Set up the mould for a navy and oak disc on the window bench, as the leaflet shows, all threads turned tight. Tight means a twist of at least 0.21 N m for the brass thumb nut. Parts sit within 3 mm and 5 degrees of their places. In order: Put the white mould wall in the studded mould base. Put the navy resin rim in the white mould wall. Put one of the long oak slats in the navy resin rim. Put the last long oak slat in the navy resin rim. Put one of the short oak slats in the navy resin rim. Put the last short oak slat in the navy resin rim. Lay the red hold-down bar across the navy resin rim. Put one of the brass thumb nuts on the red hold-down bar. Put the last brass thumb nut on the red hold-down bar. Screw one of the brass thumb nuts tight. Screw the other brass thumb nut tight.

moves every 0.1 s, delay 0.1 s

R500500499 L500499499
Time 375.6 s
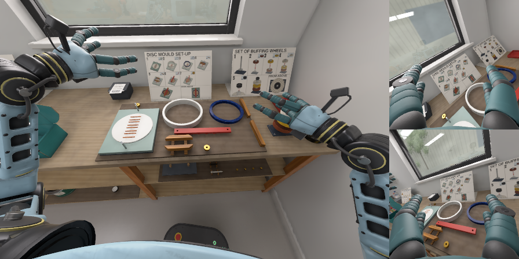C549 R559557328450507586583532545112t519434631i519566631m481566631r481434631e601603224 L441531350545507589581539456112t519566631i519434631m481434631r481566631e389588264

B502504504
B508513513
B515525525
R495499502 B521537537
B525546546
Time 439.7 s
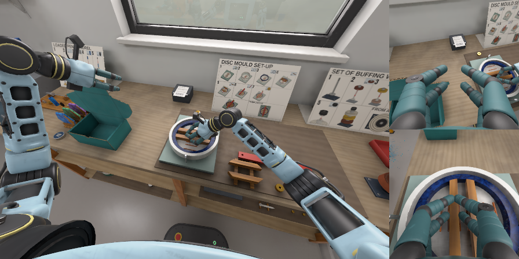C549 R494618342433572518526500597000t519494630i519507630m481516631r481484630e578593273 L426556355535564568589500454024t519520631i519480631m481480631r481520631e394584276

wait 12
Rt500497500i500502499m500498499r500502499
Rt500490501i500508501m500502500r500498501
R501497499t500487501i500512501m500504500r500497501
R505486497r500497501
R512474493t500494500i500508500m500503500r500497500
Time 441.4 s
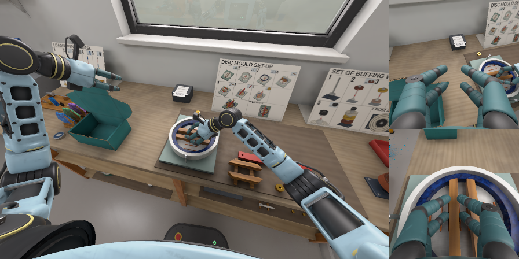C549 R494618341433572518526500597015t519484631i519515631m481518631r481482631e579593273 L426557354535564568589500454024t519520631i519480631m481480631r481520631e394584276

R528472485500500499500t500495500i500506500m500504500r500496500
R544477476e539494484
R556486470
R561493466
R563497466r500499500
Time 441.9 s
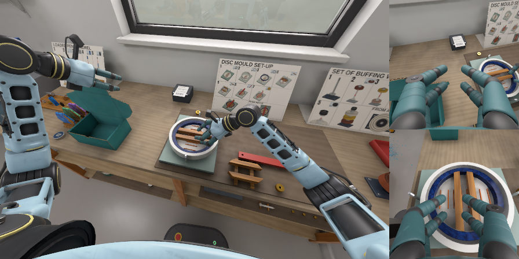C549 R509609334434572518526499596028t519478631i519522631m481522631r481478631e590591268 L426556354535564568589500454024t519520631i519480631m481480631r481520631e394584276

R563499466
R564500466499499499500
R564500465
R563501465
R560502467
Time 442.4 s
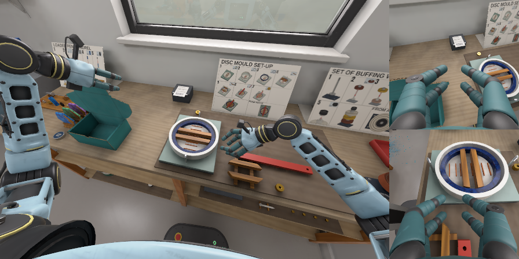C549 R534609320434573518526499597029t519477631i519522631m481522631r481477631e609587249 L426556355535564568589500454024t519520631i519480631m481480631r481520631e394584276

R550506472
R537510479
R522509488
R511506494499499499500
hold
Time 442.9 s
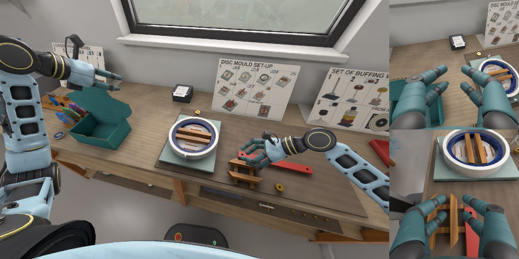C549 R551612311434573518526500597029t519477631i519522631m481522631r481477631e620577233 L426556355535564568589500454024t519520631i519480631m481480631r481520631e394584276

hold
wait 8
R499500499
hold
hold
hold
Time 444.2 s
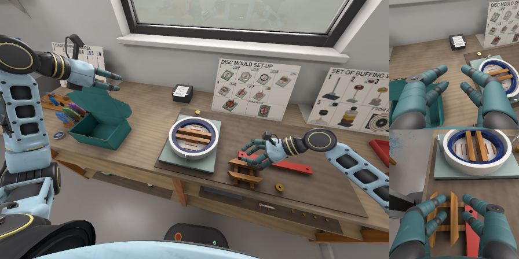C549 R551612311434574517525500597029t519477631i519522631m481522631r481477631e620577233 L426556355535564568589500454024t519520631i519480631m481480631r481520631e394584276

R499509499501499501500
R497518499
R497524499
R498523499
R500520499
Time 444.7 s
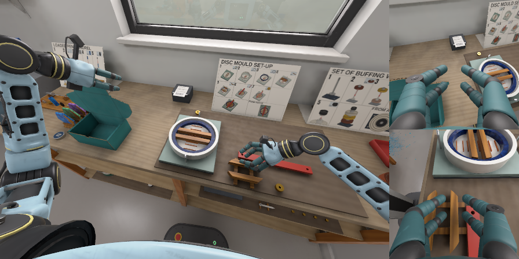C549 R550618311433573516524500597029t519477631i519522631m481522631r481477631e619579232 L426556355535564568589500454024t519520631i519480631m481480631r481520631e394584276

R500516499
R500511499
hold
hold
hold
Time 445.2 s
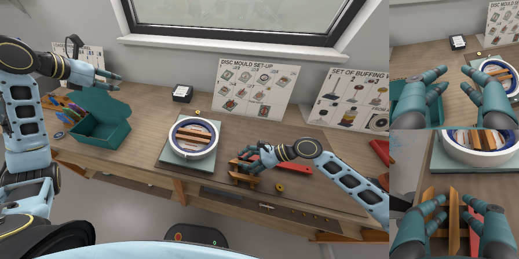C549 R550623311433573516524500597029t519477631i519522631m481522631r481477631e618581232 L426556355535564568589500454024t519520631i519480631m481480631r481520631e394584276

Rt500505500i500495500m500495500r500506500
hold
Rt500505500i500495500
Rt500505500i500495500m500495500r500506500
Rt500505500i500495500m500495500r500506500
Rt500505500i500495500m500495500r500506500
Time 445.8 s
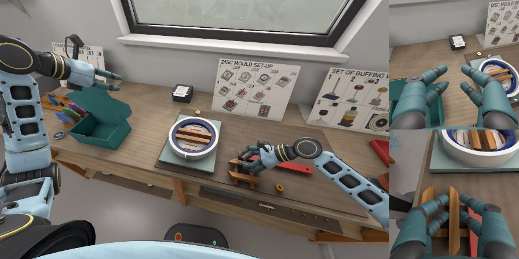C549 R550623311434573517524500597018t519483631i519517631m481518631r481483631e618581232 L426556355535564568589500454024t519520631i519480631m481480631r481520631e394584276

Rt500505500i500495500m500501500r500500499
Rt500505500i500495500m500500499r500500499
Rt500505500i500495500m500500499
Rt500505500i500495500
Rt500505500i500495500
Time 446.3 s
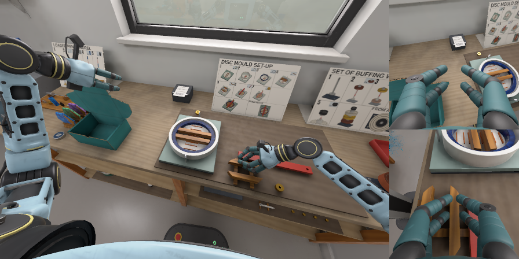C549 R551623311434573517524500597003t519491631i519510631m481517631r481484631e618581232 L426556355535564568589500454024t519520631i519480631m481480631r481520631e394584276

Rt500501500i500499500r500502500
Rt500506496i500490495m500489496r500512495
Rt500514492i500478487m500476490r500524489
R500497499t500522486i500468477m500465480r500535479
R500484499t500516491i500474484m500472486r500528485
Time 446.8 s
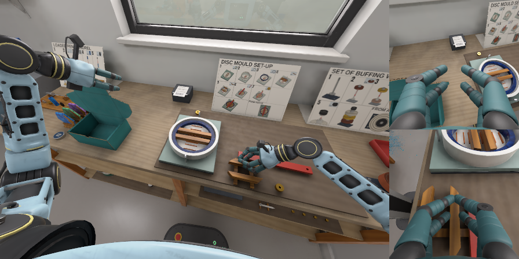C549 R550623311434573517524500597000t519495630i519506630m481515631r481486631e618581232 L426556355535564568589500454024t519520631i519480631m481480631r481520631e394584276

R498468502t500509495i500484491m500482492r500519491
R489456510t500502499i500494497m500491497r500509497
R477454521t500498500i500500499m500497499r500504499
R464465533t500498500i500501499
R454479542i500500499
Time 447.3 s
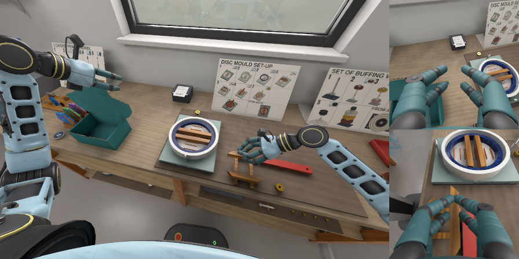C549 R546610316434573517524500597000t519494630i519507630m481516631r481485631e617581237 L426556355535564568589500454024t519520631i519480631m481480631r481520631e394584276

R449490546
R446496548t500509495i500486492m500482492r500518492
R446498548501500500500t500518489i500474482m500469483r500531482
R446499549t500521486i500469477m500463477r500536476
R446499549t500515491i500477485m500471484r500529483
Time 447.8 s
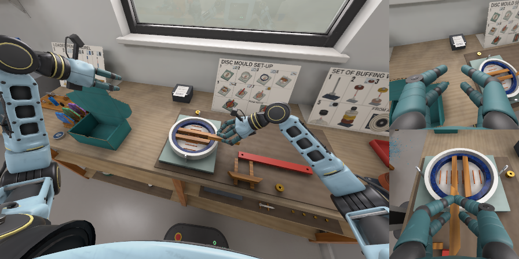C549 R526606335433573515523501597000t519495628i519505628m481515630r481487631e602588261 L426556355535564568589500454024t519520631i519480631m481480631r481520631e394584276

R446500549t500508496i500486492m500480491r500520490
R447501548t500501499i500496497m500489496r500511495
R450504546t500496502i500503501m500497499r500503499
R459510537i500504501
R471516526i500503501
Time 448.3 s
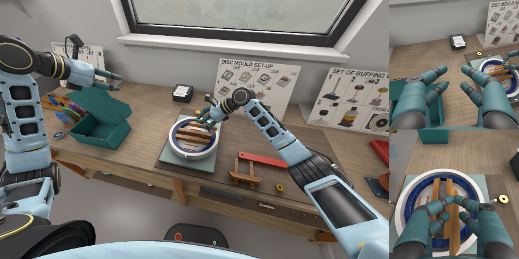C549 R504607355433573515523501597000t519493629i519507628m481516631r481485631e579584280 L426556354535564568589500454024t519520631i519480631m481480631r481520631e394584276

R484514514t500504498i500495498m500489496r500511496
R494509506t500514493i500480489m500475489r500525488
Rt500522486i500469478m500464478r500536477
Rt500518489i500474481m500467480r500533479
Rt500511494i500482489m500475488r500525487
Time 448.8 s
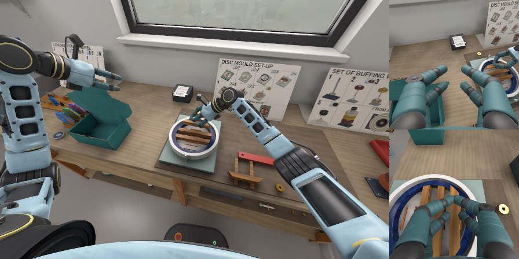C549 R498611361433573516523500597000t519495628i519505627m481515630r481486631e570581284 L426556354535564568589500454024t519520631i519480631m481480631r481520631e394584276

Rt500504498i500492496m500485494r500516493
Rt500498501i500501501m500494498r500506498
Rt500496502i500504502m500497499r500504499
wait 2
Rt500509496i500488494m500482493r500518492
Rt500519489i500474483m500469483r500531482
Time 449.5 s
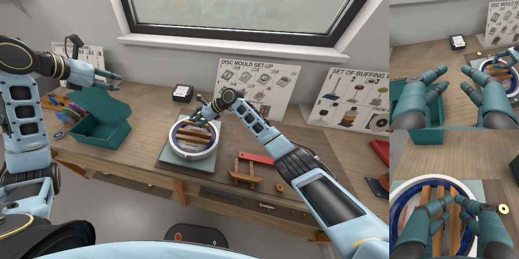C549 R498611361433573516524500597001t519491630i519508629m481517631r481485631e570582284 L426556354535564568589500454024t519520631i519480631m481480631r481520631e394584276

R502498499t500522486i500469477m500463477r500536476
Rt500515492i500478486m500471484r500529484
Rt500508496i500487493m500480491r500520490
R501499498t500501500i500497499m500489496r500511496
Rt500496502i500504502m500497499r500503499
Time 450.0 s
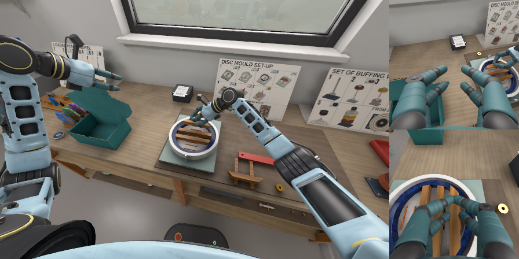C549 R499611361433573516524500597000t519494628i519505628m481516631r481486631e570581284 L426556354535564568589500454024t519520631i519480631m481480631r481520631e394584276

Ri500504502
Ri500504501
Rt500505498i500494497m500488496r500512496
Rt500515492i500479487m500474487r500526487
Rt500523486i500468477m500463477r500537476
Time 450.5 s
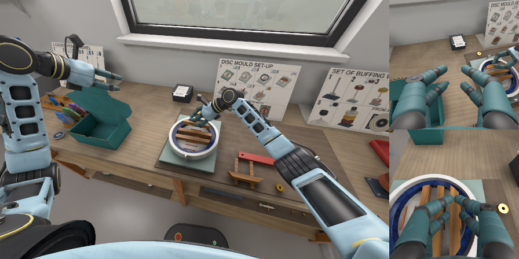C549 R499611360433573516524500597000t519493629i519507628m481516631r481486631e570582284 L426556354535564568589500454024t519520631i519480631m481480631r481520631e394584276

Rt500519488i500472480m500464478r500535477
R500500499t500513493i500481488m500473486r500527485
R499502498t500506497i500490494m500481492r500518491
R499503498500501499500t500499500i500499500m500491497r500509497
R500505498t500496502i500505502m500497499r500503499
R501505498
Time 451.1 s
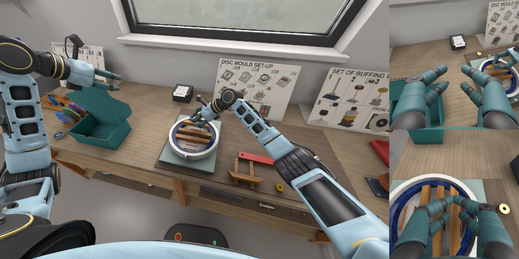C549 R498612360434573517524500597000t519493629i519505628m481516631r481486631e570582283 L426556354535564568589500454024t519520631i519480631m481480631r481520631e394584276

R501506498500500500500
R501505499t500506497i500492496m500486495r500514494
R501505499t500516491i500478486m500472486r500527485
R501505500t500523486i500468477m500463477r500536476
R501505500t500516490i500476484m500468481r500531481
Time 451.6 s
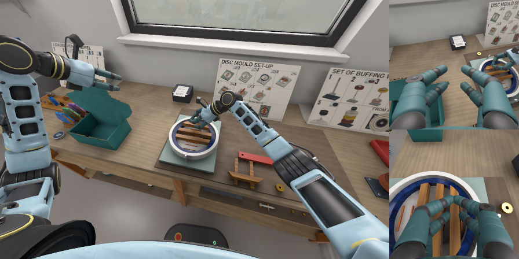C549 R498614360434573517524500597000t519494628i519505627m481516631r481486630e569583283 L426556354535564568589500454024t519520631i519480631m481480631r481520631e394584276

R501504501t500510495i500485491m500477488r500523488
R502504501t500503499i500494498m500486495r500514495
R502504500t500496502i500504502m500496499r500504499
R501505499t500496502i500505502m500496499r500503499
R501506499
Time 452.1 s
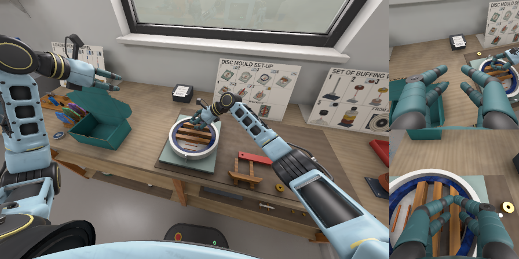C549 R499616361434573517524500597000t519492629i519506628m481516631r481485631e569583283 L426556354535564568589500454024t519520631i519480631m481480631r481520631e394584276

R501506499t500505498i500493497m500486495r500514495
R501505499t500516491i500478487m500473486r500528485
Rt500523486i500468478m500463477r500537476
Rt500517490i500476484m500468482r500532481
Rt500510495i500485491m500477489r500523488
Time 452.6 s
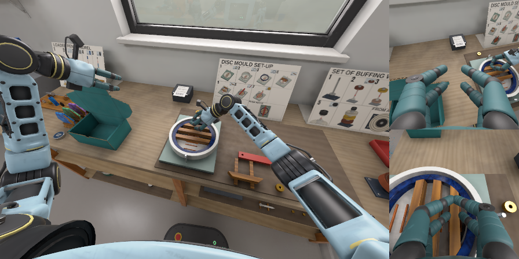C549 R499618361434573517524500597000t519494628i519504627m481515631r481487630e568583283 L426556354535564568589500454024t519520631i519480631m481480631r481520631e394584276

Rt500503498i500495497m500486494r500514494
Rt500497502i500504502m500496499r500504499
Rt500496502i500505502m500497499r500504499
Rr500504499
Rt500505498i500493497m500486495r500514495
Rt500516491i500478487m500473486r500527485
Rt500523486i500469478m500463477r500537476
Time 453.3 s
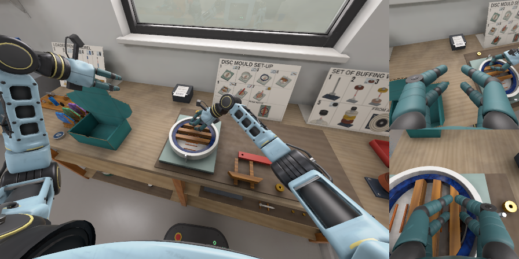C549 R499618361434573517524500597001t519491630i519508628m481516631r481485631e568583283 L426556355535564568589500454024t519520631i519480631m481480631r481520631e394584276

Rt500517490i500476484m500468482r500532481
Rt500510495i500485491m500477489r500523488
Rt500503498i500494497m500486494r500514494
Rt500497502i500504502m500496499r500504499
Rt500496502i500505502m500497499r500504499
Rm500496499r500504499
Rt500501499i500499499m500493497r500508497
Rt500513494i500483491m500478490r500522489
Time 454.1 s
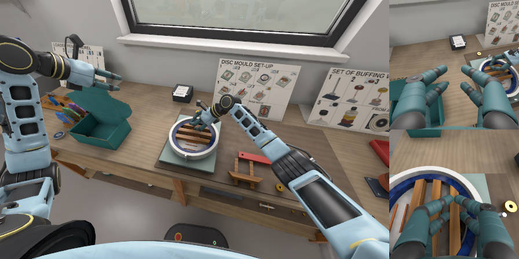C549 R499618361434573517524500597001t519491630i519508629m481517631r481485631e568584283 L426556354535564568589500454024t519520631i519480631m481480631r481520631e394584276

R500498499t500522487i500470480m500466480r500534479
R500496499t500521487i500471479m500464477r500536476
R501493498t500513492i500480487m500472485r500528484
R501491498t500507497i500489494m500481492r500519491
R501493497501500502500t500501500i500498499m500490496r500510496
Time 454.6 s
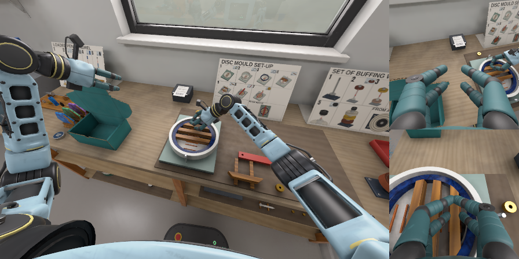C549 R498618361434573517524500597000t519495628i519505627m481515630r481487630e568583283 L426556354535564568589500454024t519520631i519480631m481480631r481520631e394584276

R502495496502500505500t500496502i500505502m500497499r500503499
R502499497502500506500
R503501499t500497501r500504499
R502503501t500508496i500488494m500482493r500518492
R501504500t500518490i500474484m500469484r500531483
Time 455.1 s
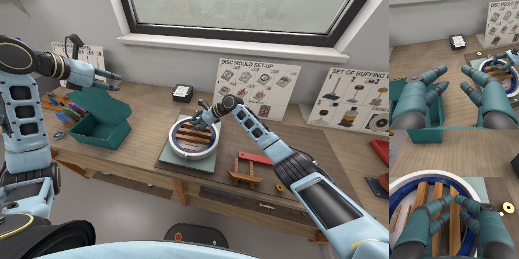C549 R499616361431570518524499597002t519491630i519509629m481517631r481485631e570585282 L426556354535564568589500454024t519520631i519480631m481480631r481520631e394584276

Rt500522486i500469478m500463477r500536476
Rt500517490i500475483m500467481r500533480
Rt500511494i500484490m500475488r500525487
Rt500504498i500493496m500484493r500516493
Rt500498501i500503501m500494498r500506498
Rt500496502i500505502m500497499r500503499
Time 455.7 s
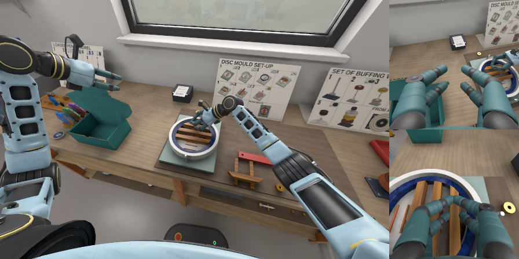C549 R499617361430569518524499597000t519494628i519505627m481516631r481486631e570585281 L426556354535564568589500454024t519520631i519480631m481480631r481520631e394584276

Ri500505502r500504499
Rt500502499i500497498m500490496r500511496
Rt500513493i500482489m500475488r500525488
Rt500522486i500469478m500464478r500536477
Ri500473480m500464477r500536476
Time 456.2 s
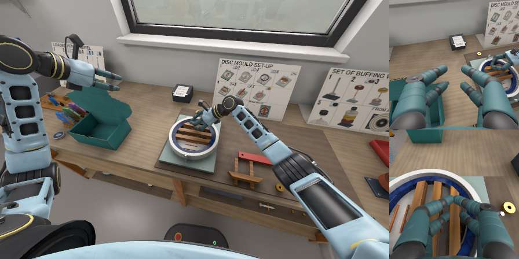C549 R499617361430569518524499597000t519494628i519505626m481516630r481486631e570585281 L426556354535564568589500454024t519520631i519480631m481480631r481520631e394584276

Rt500513493i500481488m500471485r500529484
Rt500507497i500489494m500480491r500520490
Rt500500501i500499499m500489496r500511495
Rt500495502i500506503m500497499r500503499
hold
Rm500496499
Rt500508496i500489494m500482493r500518492
Rt500519490i500474484m500469484r500531483
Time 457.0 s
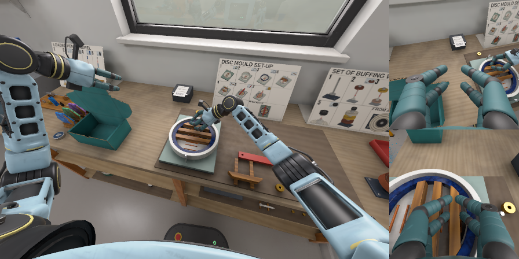C549 R499618361430569518524499597004t519490630i519509629m481517631r481485631e570585281 L426556354535564568589500454024t519520631i519480631m481480631r481520631e394584276

Rt500523487i500469478m500463477r500536476
Rt500518490i500474481m500464478r500535477
R501499499500500501500t500511493i500482488m500471484r500528483 L501494499
Rt500496500i500501499m500487495r500512495 L501488498
Rt500483503i500517504m500501500r500497500 L501488498
R502498498t500482504i500520505m500503501r500495501e503497501
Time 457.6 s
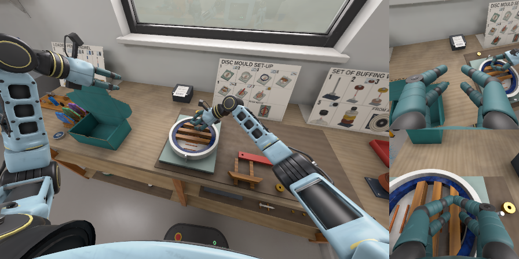C549 R499617361430569518524500597000t519493627i519504626m481515631r481486631e570585281 L426555354535564568589500454024t519520631i519480631m481480631r481520631e394583276

R508488493500500499500t500487503i500517504m500504500r500495500
R516477486t500491501i500512502m500507500r500492500
R531475473500501499500t500497500i500506501r500494500
R545482461i500503500m500503500r500496500
R555490452499500499500t500501500m500501500r500499500
